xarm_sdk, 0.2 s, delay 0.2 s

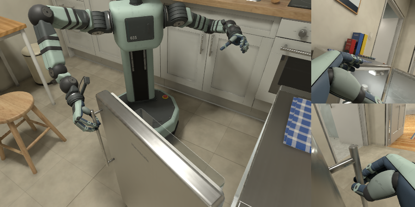R 616 -254 744, 40 73 -56, 88 -48 1, 3, tips 13 31 104, 18 45 105, 3 49 107, -10 47 102. L 424 358 882, 56 -80 -22, -80 -46 -40, 81, tips 13 10 103, 18 -89 104, 3 -89 105, -11 -90 102. Camera 1231 -147 1337, -75 15 -65, 21 98 -3
right.set_servo_cartesian([616.0, -253.8, 743.8, 179.3, -56.2, 61.9])
right.set_gripper_position(32)
right.move_thumb(13.3, 31.5, 103.6)
right.move_index(17.7, 45.1, 105.4)
right.move_middle(3.2, 49.2, 106.7)
right.move_ring(-10.2, 46.7, 101.8)
left.set_servo_cartesian([424.5, 357.9, 882.0, -119.2, -63.1, -118.2])
left.set_gripper_position(850)
left.move_thumb(12.6, 10.3, 103.3)
left.move_index(17.8, -89.0, 104.3)
left.move_middle(3.3, -89.5, 105.3)
left.move_ring(-10.6, -90.1, 102.1)

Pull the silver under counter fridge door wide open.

right.set_servo_cartesian([567.7, -164.1, 743.9, 179.9, -56.1, 64.9])
right.set_gripper_position(0)
right.move_thumb(11.3, 36.6, 101.5)
right.move_index(17.5, 42.6, 104.5)
right.move_middle(3.4, 44.8, 105.0)
right.move_ring(-10.0, 45.9, 101.3)
left.set_servo_cartesian([424.3, 357.8, 882.1, -119.1, -63.0, -118.2])
